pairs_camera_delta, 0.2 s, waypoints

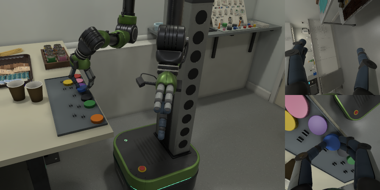R -274 -43 1093, -2 87 50, 97 13 -19, 31, tips 0 -24 145, 12 23 146, -12 25 146. L 49 68 598, -15 83 -54, 5 55 83, 126, tips 0 75 145, 12 -74 147, -12 -74 147. Base. Camera 1306, 3 -87 -50

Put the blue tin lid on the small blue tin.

R: position x=+1 y=-35 z=-20 rotation rx=-0.1 ry=-0.1 rz=+0.0 grip=-14 thumb thumb_x=+0 thumb_y=+27 thumb_z=-12 index index_x=+0 index_y=-19 index_z=-7 middle middle_x=+0 middle_y=-22 middle_z=-7 | L: position x=+0 y=+0 z=+0 rotation rx=+0.4 ry=+0.2 rz=+0.3 | base forward=+0 left=+0 turn_left=+0.0
